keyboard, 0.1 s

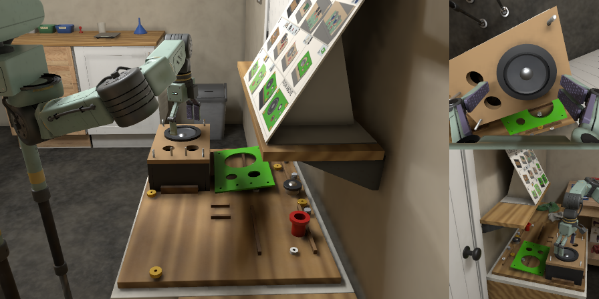R -123 441 1072, 2 100 1, 38 -2 93, 120. Base. Camera 590, 0 44 90, 100 0 0

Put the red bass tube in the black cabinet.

> d14 r7 s16 i1 e6 l2
